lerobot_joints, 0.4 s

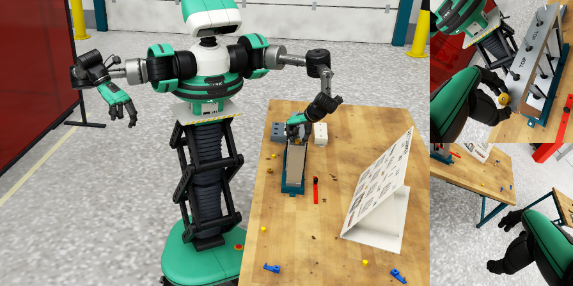R joints 111 110 -79 116 113 -86 -24, 311 -429 351, -2 -1 -100, 82 57 -2, 68, tips 15 5 124, 24 88 125, 6 88 125, -9 40 66, -21 39 59. L joints 101 33 -103 68 130 -109 -124, 457 180 223, -3 0 -100, 95 31 -3, 28, tips 14 -26 124, 24 -68 125, 6 -69 125, -10 -40 61, -22 -40 55. Torso joints 345. Base. Camera 1678 -653 1012, -81 33 -49, 38 93 0
{"right_j1.pos": 110.9, "right_j2.pos": 110.3, "right_j3.pos": -79.3, "right_j4.pos": 116.2, "right_j5.pos": 113.1, "right_j6.pos": -86.0, "right_j7.pos": -24.3, "right_grip.pos": 71, "right_thumb_x.pos": 15.1, "right_thumb_y.pos": 5.4, "right_thumb_z.pos": 124.4, "right_index_x.pos": 24.1, "right_index_y.pos": 88.3, "right_index_z.pos": 125.4, "right_middle_x.pos": 6.1, "right_middle_y.pos": 88.5, "right_middle_z.pos": 125.2, "right_ring_x.pos": -9.5, "right_ring_y.pos": 39.9, "right_ring_z.pos": 66.1, "right_little_x.pos": -21.1, "right_little_y.pos": 38.6, "right_little_z.pos": 59.4, "left_j1.pos": 100.5, "left_j2.pos": 33.2, "left_j3.pos": -103.0, "left_j4.pos": 68.5, "left_j5.pos": 130.5, "left_j6.pos": -108.5, "left_j7.pos": -123.9, "left_grip.pos": 29, "left_thumb_x.pos": 14.4, "left_thumb_y.pos": -25.6, "left_thumb_z.pos": 124.2, "left_index_x.pos": 24.2, "left_index_y.pos": -68.3, "left_index_z.pos": 125.4, "left_middle_x.pos": 5.7, "left_middle_y.pos": -69.1, "left_middle_z.pos": 125.4, "left_ring_x.pos": -10.1, "left_ring_y.pos": -40.3, "left_ring_z.pos": 61.3, "left_little_x.pos": -21.9, "left_little_y.pos": -39.9, "left_little_z.pos": 55.1, "t1.pos": 344.9, "forward.pos": 0.0, "left.pos": 0.0, "turn_left.pos": 0.0}

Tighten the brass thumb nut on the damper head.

{"right_j1.pos": 110.9, "right_j2.pos": 110.5, "right_j3.pos": -79.3, "right_j4.pos": 116.4, "right_j5.pos": 113.1, "right_j6.pos": -85.9, "right_j7.pos": -24.3, "right_grip.pos": 71, "right_thumb_x.pos": 15.0, "right_thumb_y.pos": 5.6, "right_thumb_z.pos": 124.4, "right_index_x.pos": 24.1, "right_index_y.pos": 88.4, "right_index_z.pos": 125.4, "right_middle_x.pos": 6.2, "right_middle_y.pos": 88.3, "right_middle_z.pos": 125.1, "right_ring_x.pos": -9.5, "right_ring_y.pos": 39.8, "right_ring_z.pos": 66.1, "right_little_x.pos": -20.5, "right_little_y.pos": 38.7, "right_little_z.pos": 58.9, "left_j1.pos": 101.3, "left_j2.pos": 44.4, "left_j3.pos": -102.6, "left_j4.pos": 78.3, "left_j5.pos": 135.1, "left_j6.pos": -91.5, "left_j7.pos": -98.3, "left_grip.pos": 30, "left_thumb_x.pos": 14.5, "left_thumb_y.pos": -25.6, "left_thumb_z.pos": 124.2, "left_index_x.pos": 24.2, "left_index_y.pos": -68.7, "left_index_z.pos": 125.7, "left_middle_x.pos": 6.7, "left_middle_y.pos": -69.0, "left_middle_z.pos": 125.4, "left_ring_x.pos": -10.0, "left_ring_y.pos": -39.9, "left_ring_z.pos": 64.3, "left_little_x.pos": -21.2, "left_little_y.pos": -38.3, "left_little_z.pos": 59.2, "t1.pos": 345.7, "forward.pos": 0.0, "left.pos": 0.0, "turn_left.pos": 0.0}
